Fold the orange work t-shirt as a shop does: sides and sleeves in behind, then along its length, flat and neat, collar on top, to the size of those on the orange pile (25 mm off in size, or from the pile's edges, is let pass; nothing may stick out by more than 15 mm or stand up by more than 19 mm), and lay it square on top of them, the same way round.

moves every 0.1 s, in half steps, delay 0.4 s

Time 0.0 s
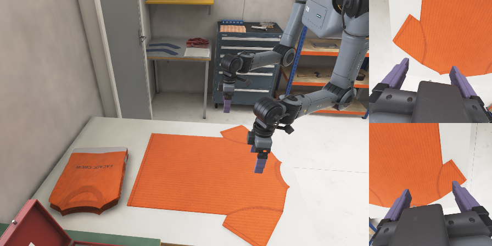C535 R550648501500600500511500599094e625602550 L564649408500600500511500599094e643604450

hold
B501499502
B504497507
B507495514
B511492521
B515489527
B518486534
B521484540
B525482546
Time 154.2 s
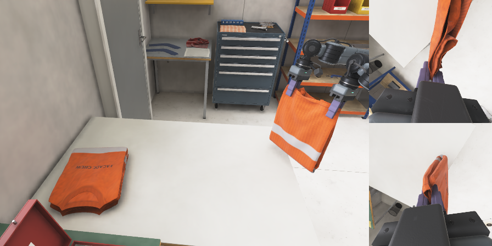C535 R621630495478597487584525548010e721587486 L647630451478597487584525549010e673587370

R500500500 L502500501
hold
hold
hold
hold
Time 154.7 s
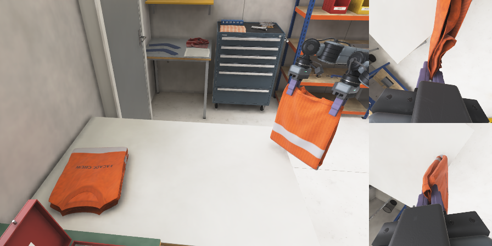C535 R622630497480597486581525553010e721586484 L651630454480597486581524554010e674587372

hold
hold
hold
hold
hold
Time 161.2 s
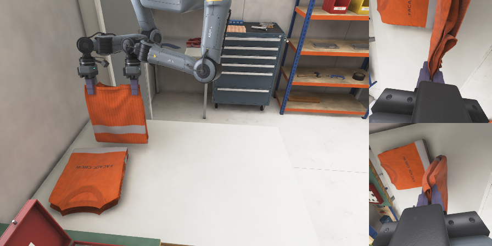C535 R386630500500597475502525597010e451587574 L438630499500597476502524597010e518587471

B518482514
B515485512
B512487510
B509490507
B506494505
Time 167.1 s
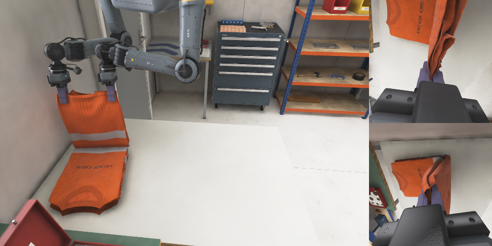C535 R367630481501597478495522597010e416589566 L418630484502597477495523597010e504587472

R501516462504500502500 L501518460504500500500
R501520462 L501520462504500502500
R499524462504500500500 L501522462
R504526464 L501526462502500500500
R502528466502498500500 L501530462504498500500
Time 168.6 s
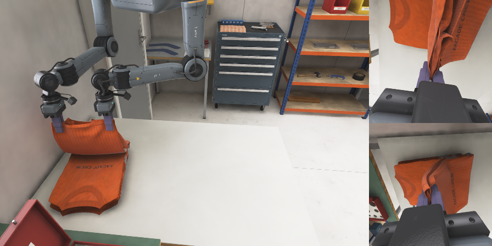C535 R368650452501599487496513599009e404586540 L420649455501599486495514599010e508589481

R501520480502500500500 L501520480502498502500
R501518484 L501516482502500502500
R503514484502500500500 L501514486502500500500
R501512488e487494487 L501512488
R499508490e487496493 L499510488
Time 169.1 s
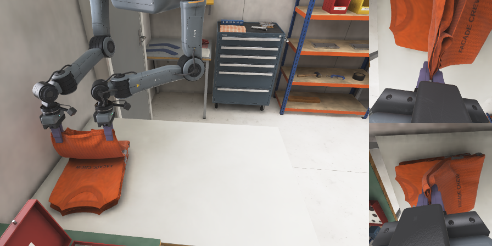C535 R368656445500599489495511599009e402584532 L420656448501599488495512599010e505589482

R500506496e494498496 L499506492502500500500
L500502498
hold
hold
hold
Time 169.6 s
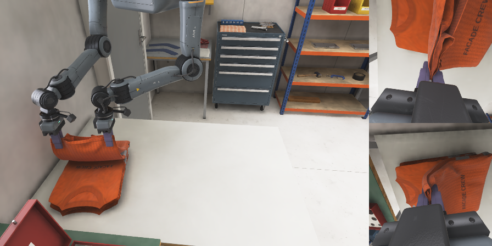C535 R369660442500599490496510599009e400582528 L420660444501599490495510599010e503589482

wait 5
L500500502
R498500504 L500500504 B501501500
R498500506 L502500506 B502502500
R500500506 L502498506 B503502500
R503500508 L501498508 B504502500
R501500512 L499500512 B505503500
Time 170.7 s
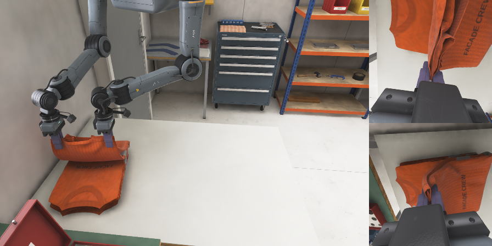C535 R369660442500599490496510599009e400582529 L420660444501600490495510599010e503589482

R501500514 L501500512 B506503500
R501500514 L503500514 B507504500
R501500516 L499500518 B507504500
R501500518 L501500518 B508505500
R501500520 L501500520 B508505500
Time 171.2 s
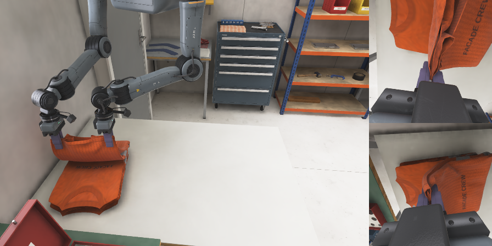C535 R369660442500599490496510599009e401584529 L420660444501600490495510599010e504589480

R501500520 L501500520 B509506500
R502502524 L502500524 B510506500
R502500524 L502500524 B511506500
R500500526 L500500526 B511507500
R500500528 L502500526 B511507500
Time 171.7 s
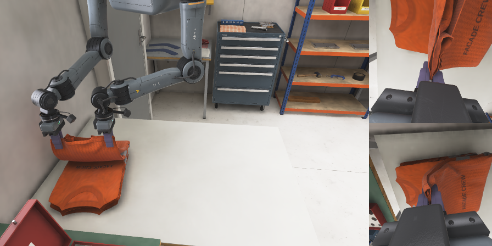C535 R369660441501599490496510599009e402585529 L420660444501599490495510599010e506589475

R504500528 L504500528 B512507500
R502500528 L502498530 B513508500
R500500528 L500498530 B513508500
R502500530 L502500530 B513508500
R500500534 L502500534 B513508500
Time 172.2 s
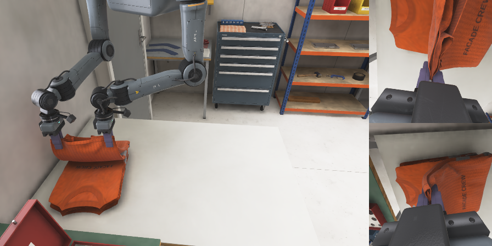C535 R369660442501599490496510599009e404587528 L421660444501599490495510599010e507589469

R502500534 L502500532 B514508500
R504500532 L502500532 B514509500
R502500532 L502500532 B514509500
R502500532 L504500532 B514509500
R500500534 L500500534 B515508500
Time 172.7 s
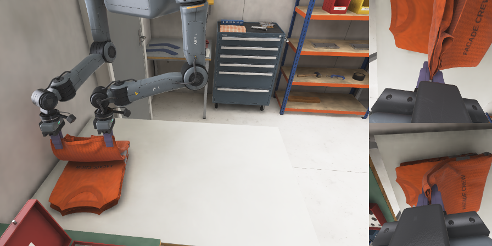C535 R368660442500599490496510599009e406589528 L420660444501599490495510599010e509589460

R500500534 L500500534 B515508500
R500500534 L500500534 B514509500
R502500532 L502500532 B514509500
R504500532 L502500532 B514509500
R500500532 L500498532 B514508500
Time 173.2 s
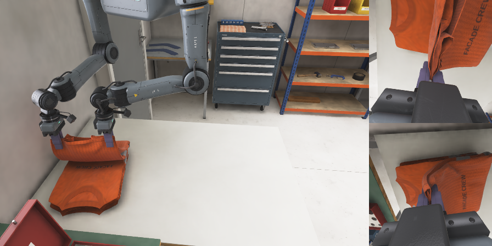C535 R368660442501599490496510599009e409589526 L420660444501599490495510599010e509589450

R502500532 L502498532 B514508500
R502500530 L502500530 B513508500
R502500528 L502500528 B513508500
R502500530 L504500528 B512508500
R502500528 L502500528 B512507500
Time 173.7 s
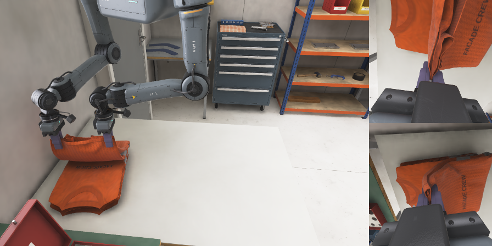C535 R368660442500599490496510599009e412588524 L420660444501599490495510599010e508589441

R504500526 L502500528 B512507500
R500500526 L500500526 B511507500
R500500524 L502500524 B510506500
R504500524 L502500524 B510506500
R501500520 L500500522 B509506500
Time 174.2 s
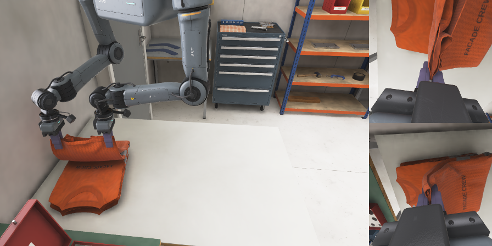C535 R369660441501599490496510599009e416587522 L420660444501599490495510599010e507589432

R501500518 L501500518 B508505500
R501500520 L501500518 B508504500
R499500516 L499498518 B507504500
R501500512 L501498514 B506504500
R503500514 L503500512 B506504500
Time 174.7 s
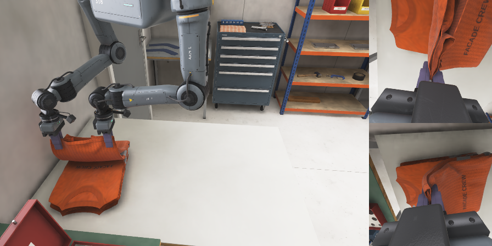C535 R369660441501599490496510599009e419586519 L420660444501599490495510599010e506589426

R499500512 L501500512 B505503500
R498500506 L499500508 B504502500
R501500508 L501500508 B503501500
B502501500
R500500502 L500500502
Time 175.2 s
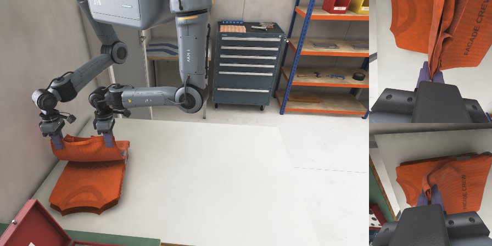C535 R369660441500599490496510599009e421585517 L420660444501600490495510599010e505589422

hold
R500500502
hold
hold
hold
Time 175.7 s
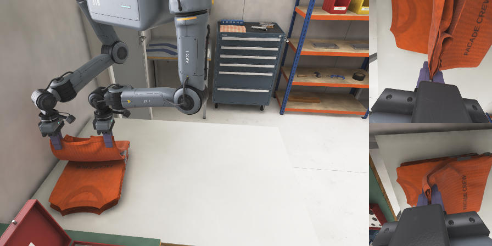C535 R368660441500599490496510599009e422585516 L420660444501600490495510599010e504589421

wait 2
R500498500e500506502 L500498500e500506498
Re498514506 Le502514496
Re497522508 Le502522494
Re497528508 Le501528492
Re497532510 Le501532492
Re493536511 Le499536490
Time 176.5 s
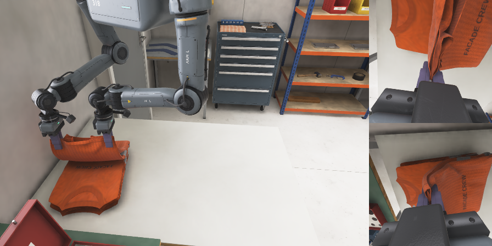C535 R368660441500599490496510599009e422586517 L420660444501600490495510599010e504590421

Re493538511 Le499538490
Re493538511 Le499538490
Re491538509 Le497536492
Re492536507 Le498534494
Re492532507 Le498530494
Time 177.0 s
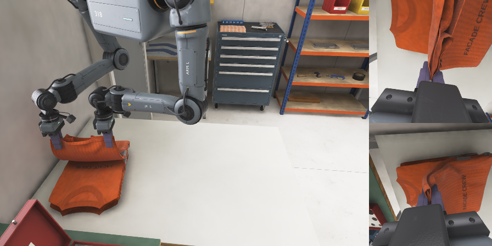C535 R368660441500599490496510599009e421595520 L420660444500600490495510599010e504599418

Re492526505 Le498524496
R500502500 L500502500
Re496510500 Le498510500
hold
hold
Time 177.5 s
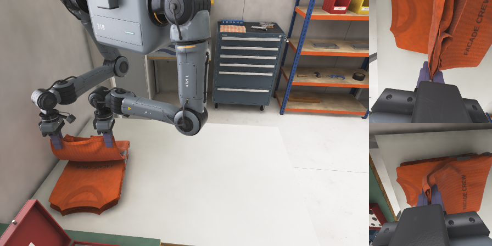C535 R368660441500599490496510599009e419604522 L420660444501600490495510599010e504608416

hold
hold
hold
hold
hold
hold
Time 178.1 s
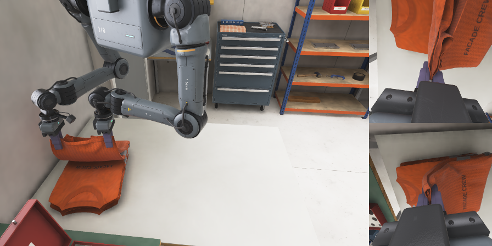C535 R368660441501599490496510599009e419606522 L420660444501600490495510599010e504609416

hold
Le509502515
Le514504527
Le510504529
Le506502528
Le504502530
Le500502532
Le498502532
Le496500532
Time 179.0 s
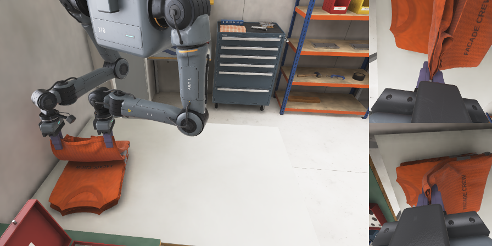C535 R368660441500599490496510599009e419606522 L420660444501599490495510599010e506610422

Le492500533
Le490500535
Le487500537
Le485498537
Le483498537
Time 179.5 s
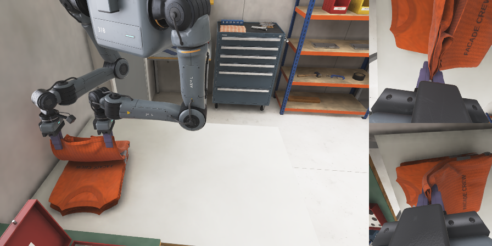C535 R368660441500599490496510599009e419606522 L420660444501600490495510599010e506610431

Le481496539
R500502498 L500500498e481496537
R500504496502500500500 L500504496502500500500e488496523
R499506492504500500500 L499506492504500500500e495498510
R499508488506500500500 L499508488506500500500e498500502
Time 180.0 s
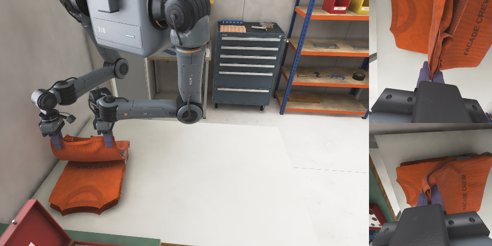C535 R368660441500599490496510599009e419606522 L420660444500600490495510599010e501610441

R499510484506500502500 L501512484506500500500e500500498
R501514482506500502500 L501514482506500502500e502502496
R501516482508500499500 L501516482508500501500e500502496
R501516480510500499500 L500518478510500499500e500500498
R498518478510500501500 L500518476510500501500e498500496
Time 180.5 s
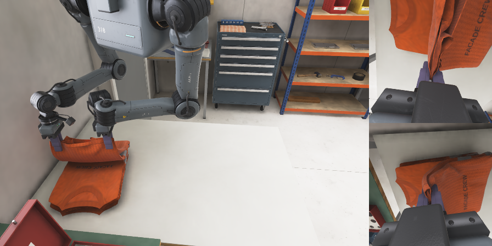C535 R368662439500600493496507600009e413607521 L420662442501600493495507600010e500609444

R500520476512498501500 L500520476510500501500e496500496
R500522474512498499500 L500522476512500501500
R500522474512500499500 L500522474512500501500
R502522474512500501500 L500522474512500501500
R500522474512500501500 L500524474514500501500
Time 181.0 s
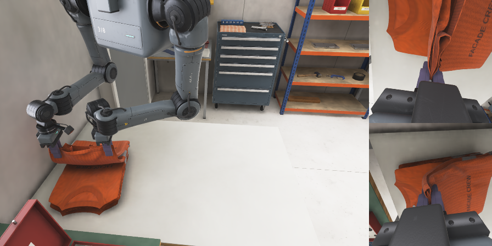C535 R368667434499600502496498600009e402609515 L420667436500600502496498600010e499610443

R500524474514500499500 L500524474514500501500
R502524474514500499500 L502524474514500499500
R502522476514500501500 L502524474514500499500
R500522478516500501500 L500524476516498501500
R500522476516500501500 L500522478514500501500
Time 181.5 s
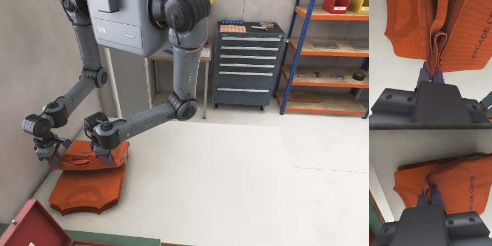C535 R369673426499599514496486599009e394610503 L421673429499599514496486599010e496610442

R502522476514500501500 L501522480514500501500
R501522480512500501500 L501520480514500501500
R501520482512500499500 L501520482512500501500e478498471
R501516484512500499500 L501518484510500499500e482500465
R501514484510500501500 L503516484510500499500
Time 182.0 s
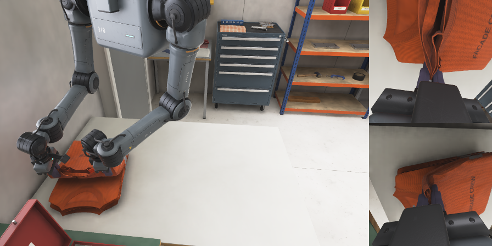C535 R369680420499596529496471596009e389609489 L421680422499596528496472596010e488609440

R501514488508498501500 L499514488510500501500
R501512490508498499500 L499512490508500501500
R499510490506500500500 L499508490506500500500e489498491
R499508492506500500500 L501508492506500500500e490496495
R500506496 L500506496
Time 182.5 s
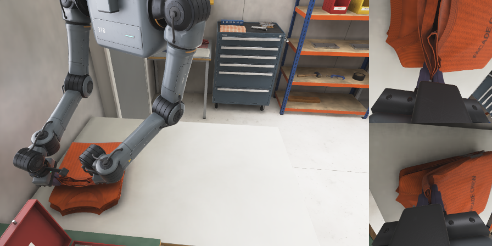C535 R369685415498592539496461592009e388607477 L421685418498592539496461592010e483609433

hold
hold
hold
hold
hold
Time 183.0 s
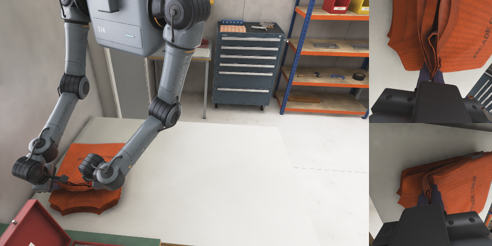C535 R369687413498590543495457590010e388605472 L421687416498590543496457590010e482608430

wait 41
R500500498 L500500496
R500500494 L500500494
R499500490 L499500490
R499500490 L499500490e494500498
R499500490 L499502490e494500500
R499502490 L499502492
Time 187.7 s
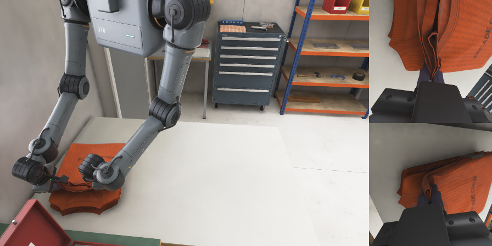C535 R369687413498590543495457590010e388605471 L421687415498590543496457590010e482608430

R499504490 L501504490
R499506490 L501508490
R501510492 L499510492e504500496
R502512494 L499512492e504500500
R500512496 L502512496e506500500
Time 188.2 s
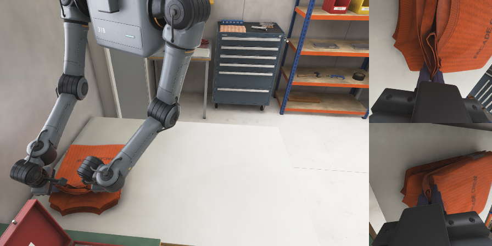C535 R369688410498590543495457590010e388603468 L421688412498590543496457590010e481608429

R500512498 L502512496e506502498
R500510498 L500510498
R500506498 L500508500
R500502498
hold
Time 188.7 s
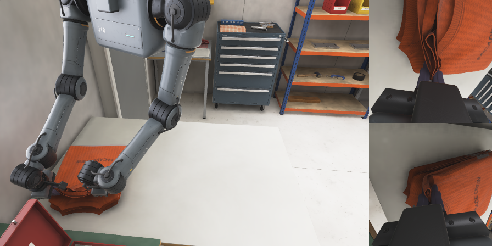C535 R369691409498590543496457590010e388602464 L421691411498590543496457590010e482609428

hold
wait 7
R499496510500500500522 L501496510500500500522
R499492518 L499492518
R499496516 L499496516
hold
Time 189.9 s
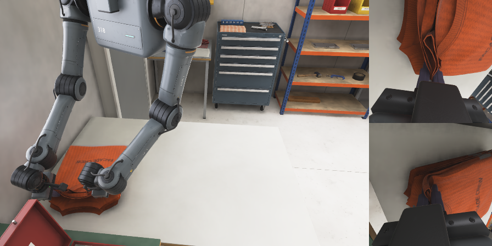C535 R369692408498590543495457590010e388601463 L421692411498590543496457590010e483609427

hold
hold
L500500502
hold
hold
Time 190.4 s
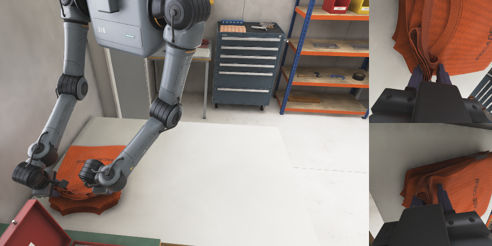C535 R369691411498590543495457590032e388603467 L421691413498590543496457590032e483609430

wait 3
R502498494 L500500496
R501498488498500500500 L501498490498500500500
R501498482496500500500 L501498482496500498500
R501498482494500500500 L501498480494500498500
R500496478492500501500 L500496478492500501500
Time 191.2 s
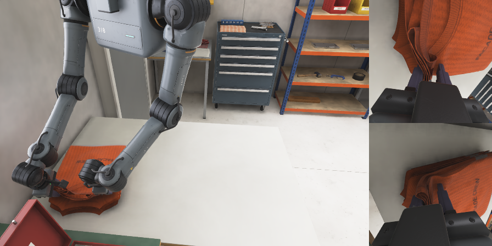C535 R369691411498590543495457590032e388603467 L421691413498590543496456590032e483609429

R500496476492500501500 L502496476492500501500
R500496474490500499500 L502496472490500499500
R500496470486500499500 L500496470486500499500
R502498470484500499500 L502498470484500499500
R504498470484500499500 L504498470484500499500
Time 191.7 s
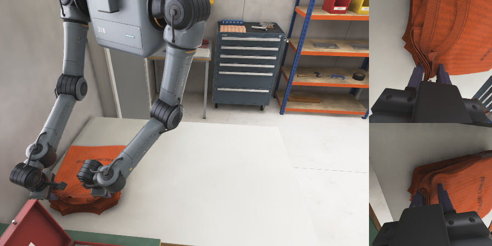C535 R370690405498592538496462592032e388602464 L421690407498592538496462592032e484609427

R502498470482500499500 L500496470482500501500
R500496472482500499500 L500496472482498501500
R500494478482500499500 L502494478484500499500
R503490480484500499503 L501490482484500499503
R501486484486500499500 L499486484486500499500
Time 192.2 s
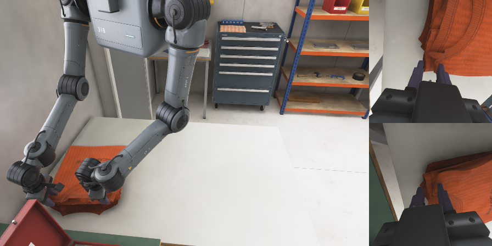C535 R370689396499597524495476597032e390603465 L422689399499597523496477597032e491610423

R499482486488500499506 L501482486488500499506
R499480490488500501500 L501478488488500501500
R499476490490500501508 L501476492490500501500
R502478494492500499500 L500478494492500499500
R500478494492500501500 L498480494492500499500
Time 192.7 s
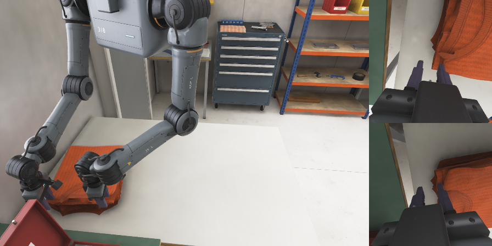C535 R370686391500600509495491599032e393605470 L422686393500600509495491599038e497610420

R500484498494500500500 L500482496494500500500
R502488498496500500500 L502488498496500500503
hold
hold
L500500500
